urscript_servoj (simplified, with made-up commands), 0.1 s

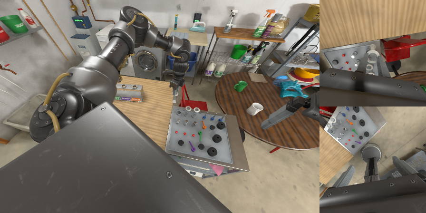R joints 158 15 -126 125 -40 46 -160, 368 -124 1359, 0 0 -100, 0 -100 0, 110. L joints 103 33 -125 89 -63 11 62, 571 316 1061, 0 0 -100, 99 12 0, 26. Torso joints 901. Base. Head 42 53. Camera 106 49 1589, 45 40 -80, 66 -75 0
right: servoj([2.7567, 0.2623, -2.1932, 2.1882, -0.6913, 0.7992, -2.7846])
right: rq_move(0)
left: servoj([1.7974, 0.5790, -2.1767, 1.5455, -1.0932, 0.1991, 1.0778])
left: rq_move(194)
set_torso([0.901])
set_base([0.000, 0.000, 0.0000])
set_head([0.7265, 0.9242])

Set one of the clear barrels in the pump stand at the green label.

right: servoj([2.7583, 0.2628, -2.1931, 2.1877, -0.6918, 0.8011, -2.7852])
left: servoj([1.8394, 0.6674, -2.1933, 1.4879, -1.1328, 0.2444, 0.8163])
left: rq_move(207)
set_torso([0.900])
